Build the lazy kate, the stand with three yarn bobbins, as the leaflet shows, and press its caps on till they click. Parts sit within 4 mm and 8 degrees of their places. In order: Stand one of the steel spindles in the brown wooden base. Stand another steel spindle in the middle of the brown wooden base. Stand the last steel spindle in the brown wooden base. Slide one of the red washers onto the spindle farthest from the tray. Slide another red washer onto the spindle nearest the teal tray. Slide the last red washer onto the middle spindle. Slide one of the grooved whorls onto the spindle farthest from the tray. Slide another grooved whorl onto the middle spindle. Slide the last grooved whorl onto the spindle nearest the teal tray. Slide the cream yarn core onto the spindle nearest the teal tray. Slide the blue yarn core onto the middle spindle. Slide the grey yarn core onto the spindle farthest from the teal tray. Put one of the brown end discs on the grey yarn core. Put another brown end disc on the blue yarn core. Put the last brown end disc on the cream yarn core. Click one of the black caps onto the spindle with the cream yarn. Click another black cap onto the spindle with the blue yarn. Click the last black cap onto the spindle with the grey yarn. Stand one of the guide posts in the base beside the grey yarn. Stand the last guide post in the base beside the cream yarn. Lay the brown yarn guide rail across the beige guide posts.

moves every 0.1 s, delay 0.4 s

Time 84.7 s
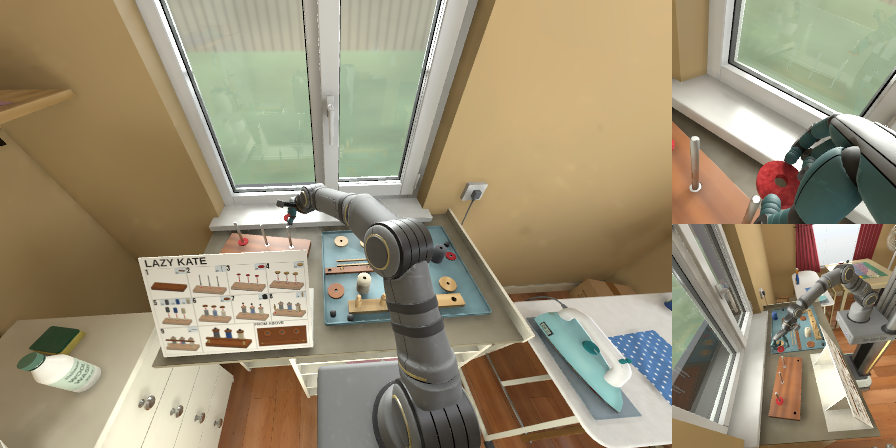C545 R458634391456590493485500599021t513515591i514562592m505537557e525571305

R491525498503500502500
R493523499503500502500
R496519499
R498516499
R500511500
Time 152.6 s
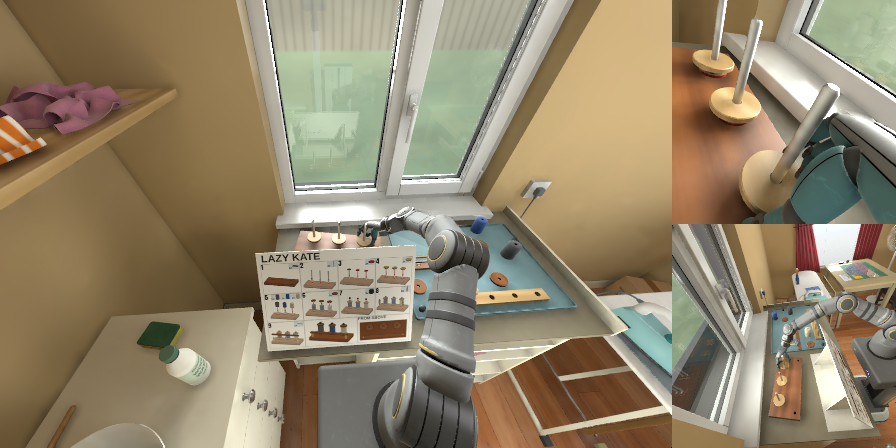C544 R528668397466592482448498585044t513501604i512577605m505536562e560588316

R500446500
R500451500
R500460500
R501474500
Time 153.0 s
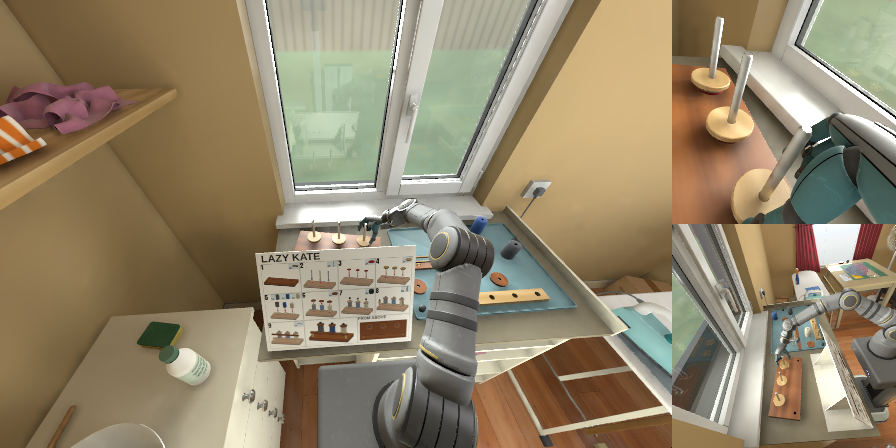C544 R528657397466592482448498585044t513501604i512577605m505536562e559583314

R501487500
hold
hold
hold
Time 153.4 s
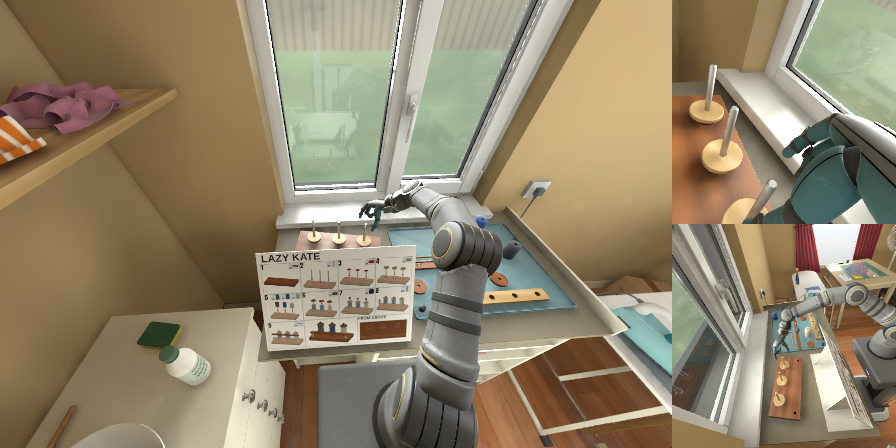C544 R528641397466592482448498585044t513501604i512577605m505536562e557576310

hold
Rt500499500i501502500m500500504
Rt500495500i503506500m499504519
Rt500492499i504509499m498524537
Rt500490499i504509499m499544538
Ri503506499m499545525
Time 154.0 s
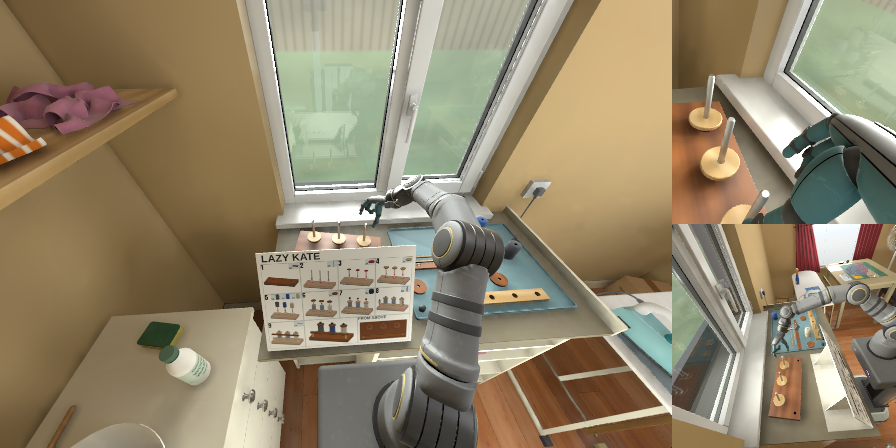C544 R529638397466592482448498585044t513501604i512577605m505536562e556575310

Rm500531509
Rm500518501
hold
Rm500505499
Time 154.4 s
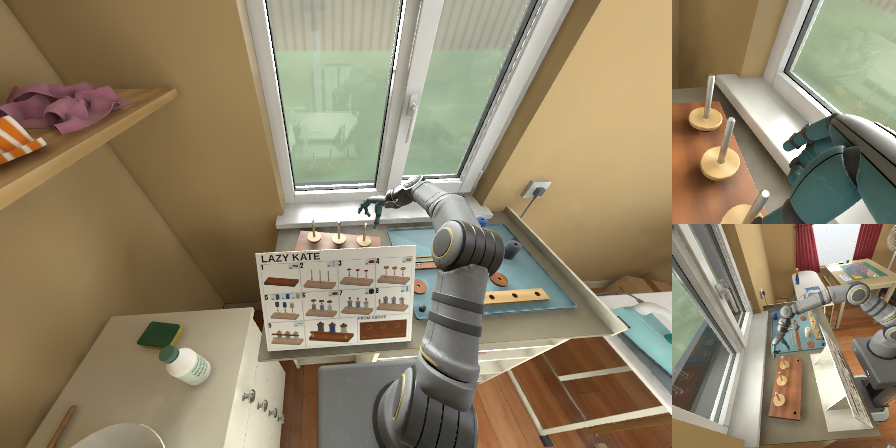C544 R529638397466592482448498585064t513494604i516586605m504554597e556575310

R501496499t500508501i500496501m500496499
R504487497t500512501i500490501m500489499
R512483492501501499500t500514501i500488501m500488500
R526490483502501496500t500505500i500490500m500493500
